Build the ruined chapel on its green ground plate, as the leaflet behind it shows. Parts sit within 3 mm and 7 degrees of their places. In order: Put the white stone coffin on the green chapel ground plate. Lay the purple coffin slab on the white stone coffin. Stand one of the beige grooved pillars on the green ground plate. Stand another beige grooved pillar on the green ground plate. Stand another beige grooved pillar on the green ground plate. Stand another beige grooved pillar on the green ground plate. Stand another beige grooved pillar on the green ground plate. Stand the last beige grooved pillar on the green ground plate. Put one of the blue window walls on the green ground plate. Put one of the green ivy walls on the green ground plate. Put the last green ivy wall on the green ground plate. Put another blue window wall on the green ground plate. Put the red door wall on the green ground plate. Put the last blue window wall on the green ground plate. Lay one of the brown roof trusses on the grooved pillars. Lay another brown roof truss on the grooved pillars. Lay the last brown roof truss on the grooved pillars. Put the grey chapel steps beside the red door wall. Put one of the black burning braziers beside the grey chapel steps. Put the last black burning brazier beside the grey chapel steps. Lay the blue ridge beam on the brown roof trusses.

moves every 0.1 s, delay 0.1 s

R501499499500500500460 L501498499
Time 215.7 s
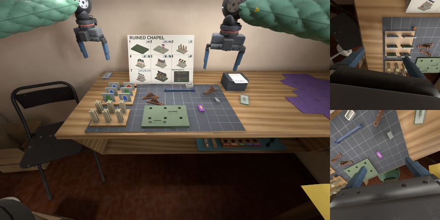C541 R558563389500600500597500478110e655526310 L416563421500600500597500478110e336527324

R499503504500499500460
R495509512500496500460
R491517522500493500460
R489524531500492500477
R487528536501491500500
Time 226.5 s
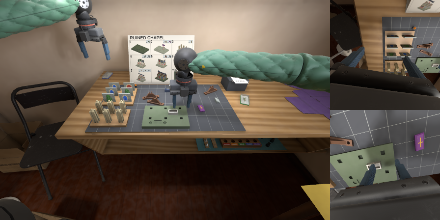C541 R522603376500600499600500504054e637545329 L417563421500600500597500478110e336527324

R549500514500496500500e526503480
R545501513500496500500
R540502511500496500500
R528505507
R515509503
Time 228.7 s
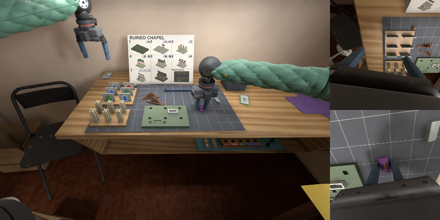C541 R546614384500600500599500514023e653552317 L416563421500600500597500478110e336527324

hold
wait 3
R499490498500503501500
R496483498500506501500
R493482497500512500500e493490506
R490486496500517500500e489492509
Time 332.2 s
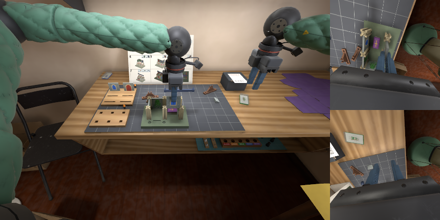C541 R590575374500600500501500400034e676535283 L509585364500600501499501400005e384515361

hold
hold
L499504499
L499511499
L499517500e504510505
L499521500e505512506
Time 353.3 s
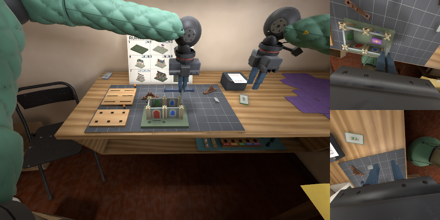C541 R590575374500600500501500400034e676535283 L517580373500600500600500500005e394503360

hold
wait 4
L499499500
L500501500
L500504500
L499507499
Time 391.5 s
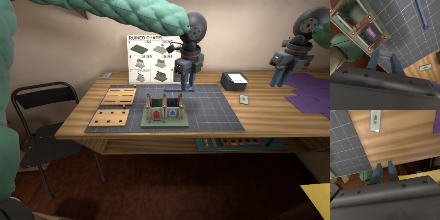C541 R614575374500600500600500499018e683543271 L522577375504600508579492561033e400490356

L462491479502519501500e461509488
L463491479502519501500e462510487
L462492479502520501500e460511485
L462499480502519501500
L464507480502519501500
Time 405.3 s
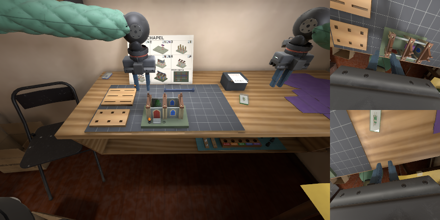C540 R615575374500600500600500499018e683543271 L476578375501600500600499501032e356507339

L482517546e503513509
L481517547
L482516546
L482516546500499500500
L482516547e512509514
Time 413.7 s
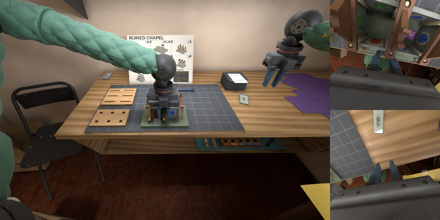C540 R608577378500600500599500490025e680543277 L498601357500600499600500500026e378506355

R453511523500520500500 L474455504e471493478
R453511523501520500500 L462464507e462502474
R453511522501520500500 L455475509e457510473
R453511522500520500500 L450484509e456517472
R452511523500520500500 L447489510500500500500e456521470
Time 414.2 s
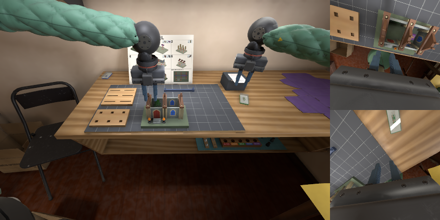C541 R585583390500600500590500456025e669541297 L483581361500600499600500500026e360504341

R454511523501520500500 L447491510e459524470
R455511522501520500500 L449491509e463524471
R455512522500520500500 L449491509e465525470
R454512522500520501500 L449490510e468525470
R456512522501520501500 L450490510e471525471
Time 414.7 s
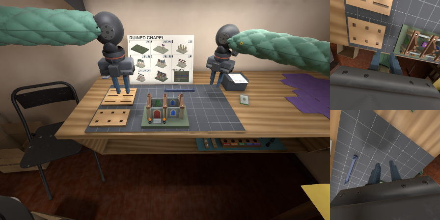C541 R560590402500600499567499426025e652542316 L456576366501600499600499500026e337516322

R455511522501520500500 L449490509501500501500e474526471
R455511521501520500500 L452492508e478525474
R455512521501520500500 L456495508e482524478
R456512522500520500500 L466499507e488519485
R456512523500519500500 L482505503e495511494
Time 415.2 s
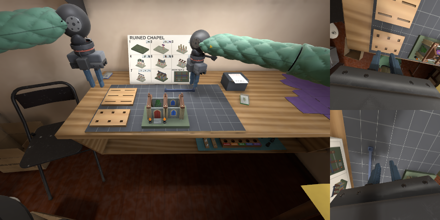C541 R536597414500600500536500407025e632544332 L430573372501600500600499500026e323531305

R457512522501519501500 L493506500e499504499
R460513520501518501500
R470513514501514500500
R481513508501509500500
R493509503
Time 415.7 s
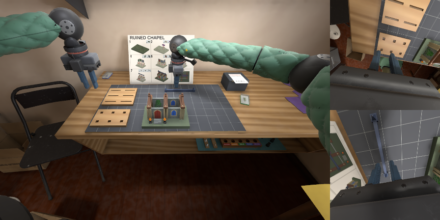C541 R515605425500600499504499400025e612547343 L425575372500600500600500500026e322534302

L502498499
hold
hold
hold
hold
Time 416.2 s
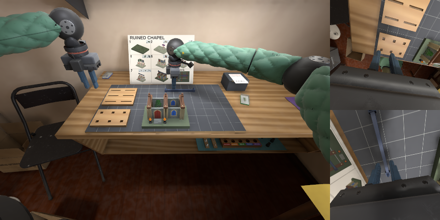C541 R513608427500600500501500400025e610549344 L425575373500600500600500500026e322534302

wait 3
R501499498 L502498498
R502499498 L503498498
hold
R502498499
hold
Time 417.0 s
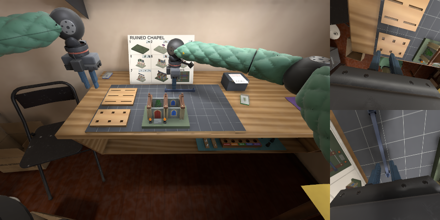C541 R514608426500600500501500400025e610549344 L426575372500600500600500500026e322534303

hold
R501506499500501500500
R501514499
R501516499 L501498499
R501510499
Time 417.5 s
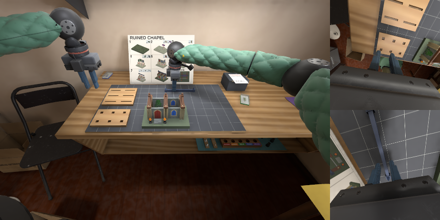C541 R514612426500600500500500400025e610550344 L426575372500600500600500500026e322534303

hold
hold
hold
R501499499500500500474
hold
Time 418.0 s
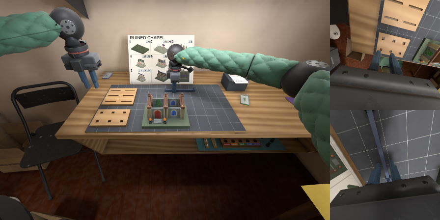C541 R514614426500600500500500400025e610552344 L426575372500600500600500500026e322534303

hold
hold
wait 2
R498488494
R496478487
R492469476
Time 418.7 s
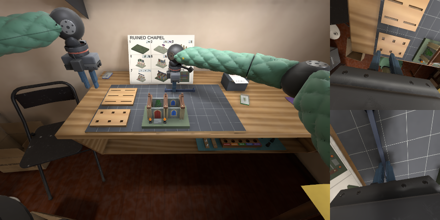C541 R514613426500600500500500400008e610551343 L426575372500600500600500500026e322534303

R488468466
R485467460
R484470458
R484471458
R484471457
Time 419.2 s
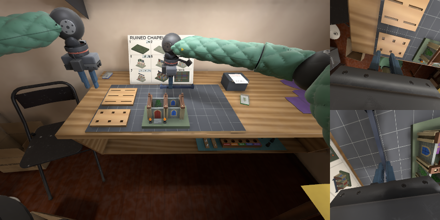C541 R507597409500600500500500400008e614543342 L426575372500600500600500500026e322534303

R484470456
R484470457
R484472457e494485500
R484473457e494485500
R485480459e493489501
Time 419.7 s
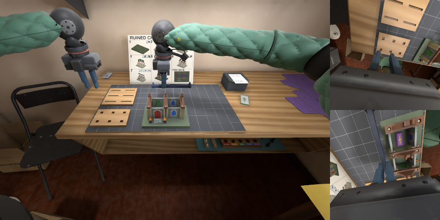C541 R498583387500600500500500400008e615534340 L426575373500600500600500500026e322533303

R487490464
R492502477
R497508490
R500507497
hold
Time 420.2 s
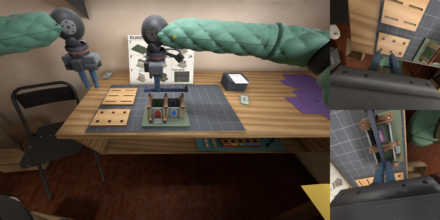C541 R493580373500600500500500400008e614531340 L426575373500600500600500500026e322533303

hold
hold
hold
hold
R501500499
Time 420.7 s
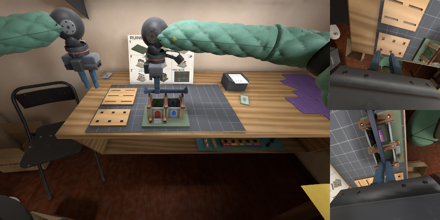C541 R493581373500600500500500400008e614532340 L426575373500600500600500500026e322533303

R501501500
R501503499
R500505499501500500500
R500506499
R501506499
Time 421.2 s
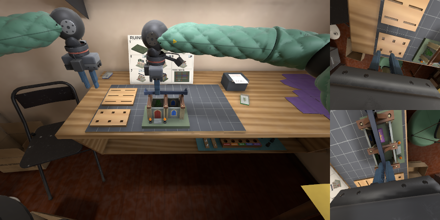C541 R492583373500600500500500400008e614533340 L426575373500600500600500500026e322533303

R501504499
R501502499
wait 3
R501500498500500500511
hold
hold
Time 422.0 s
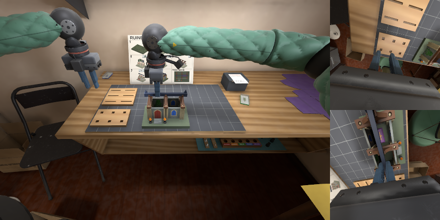C541 R493585373500600500500500400008e614534340 L426575373500600500600500500026e322533303

hold
R502493499
R506484499
R516476499500500500531
R529473499
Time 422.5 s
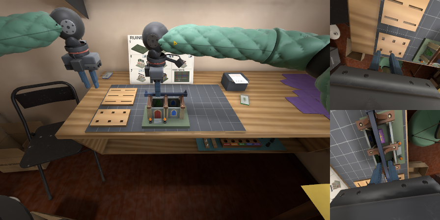C541 R493583373500600500500500400019e615533340 L426575373500600500600500500026e322533303

R539472499
R543472499
R544473499
R544474500e530493480
R543474500e529493479
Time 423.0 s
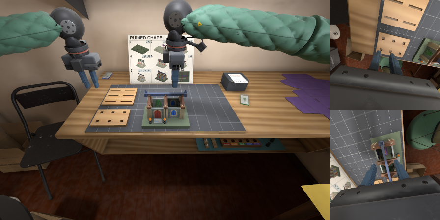C541 R512569373500600500500500400050e630528331 L426575373500600500600500500026e322533303

R545474499e529494478
R543477498
R539481499
R529490499
R517499499
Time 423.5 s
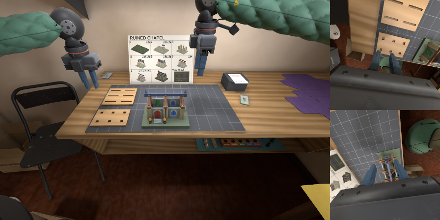C540 R534558374500600500500500400050e645525319 L426575373500600500600500500026e321534303

R507503499
hold
hold
hold
hold
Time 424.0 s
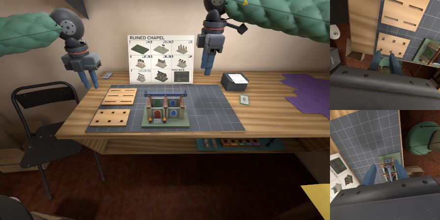C541 R538558374500600500500500400050e648526316 L426575373500600500600500500026e321534303

hold
hold
hold
hold
hold
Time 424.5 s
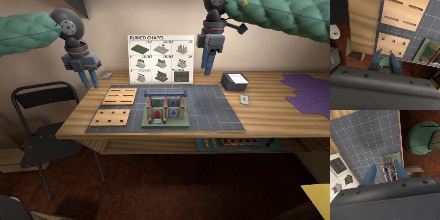C541 R538558374500600500500500400050e648526316 L426575373500600500600500500026e321534303

done
